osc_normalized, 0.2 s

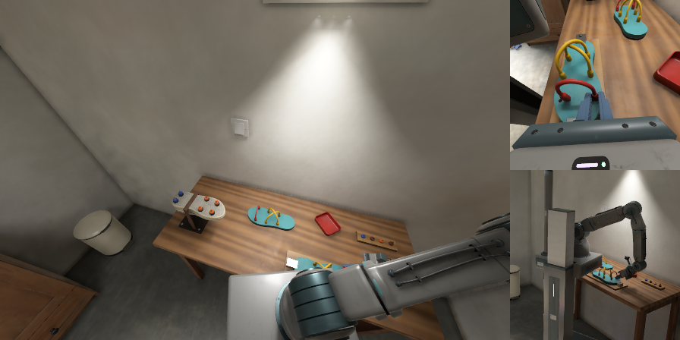R 196 -245 48, 27 73 -63, 94 -35 -1, 12. Base. Camera 5 144 826, 72 -5 -70, -7 -100 0

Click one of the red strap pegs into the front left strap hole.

[0.000, 0.000, 0.000, -0.006, 0.000, -0.003, 0.49, 0.000, 0.000, 0.000]
